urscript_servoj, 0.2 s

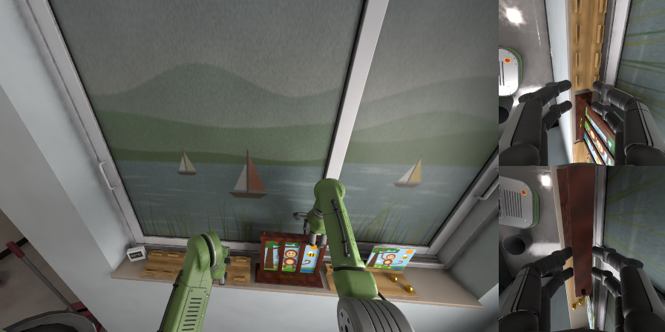R joints -12 23 70 23 53 -138 53, 627 -81 1158, 13 4 -99, 97 20 14, 23, tips 19 -19 146, 18 20 146, -18 20 145, -18 -19 146. L joints 2 -51 86 90 132 126 -36, 451 229 1110, 41 8 -91, 89 19 42, 31, tips 19 24 147, 18 -24 147, -18 -24 146, -18 24 147. Torso joints 829. Base. Camera 121 26 1706, 86 25 -45, 28 -96 0
servoj([-0.2048, 0.4052, 1.2224, 0.3991, 0.9321, -2.4125, 0.9223]) # right
rq_move(208) # right
set_thumb([0.019, -0.019, 0.146]) # right
set_index([0.018, 0.020, 0.146]) # right
set_middle([-0.018, 0.020, 0.145]) # right
set_ring([-0.018, -0.019, 0.146]) # right
servoj([0.0372, -0.8832, 1.4934, 1.5780, 2.2996, 2.1908, -0.6301]) # left
rq_move(191) # left
set_thumb([0.019, 0.024, 0.147]) # left
set_index([0.018, -0.024, 0.147]) # left
set_middle([-0.018, -0.024, 0.146]) # left
set_ring([-0.018, 0.024, 0.147]) # left
set_torso([0.829])
set_base([0.000, 0.000, 0.0000])

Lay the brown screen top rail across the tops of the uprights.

servoj([-0.2050, 0.4101, 1.2200, 0.3953, 0.9324, -2.4129, 0.9233]) # right
rq_move(237) # right
set_thumb([0.019, -0.013, 0.144]) # right
set_index([0.018, 0.012, 0.144]) # right
set_middle([-0.018, 0.012, 0.143]) # right
set_ring([-0.018, -0.010, 0.143]) # right
servoj([0.0372, -0.8818, 1.4936, 1.5763, 2.2994, 2.1910, -0.6302]) # left
rq_move(190) # left
set_thumb([0.019, 0.023, 0.147]) # left
set_base([0.000, 0.000, -0.0001])
